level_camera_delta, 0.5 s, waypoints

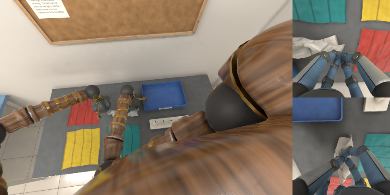R -106 914 358, 0 100 5, -63 4 -77, 0, tips 0 11 173, 14 -1 172, 0 30 176, -14 0 171. L -301 915 338, 0 100 0, -63 0 -77, 0, tips 0 9 179, 11 1 179, 1 -10 181, -8 -1 183. Base. Head -28 64. Camera 1861, 0 90 43, 100 0 0

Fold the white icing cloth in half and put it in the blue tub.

R496543542496500500500t500509494i487501492m500480490r510499494 L495542542501500500500t500478485i469499479m499534476r539501474 B500500500
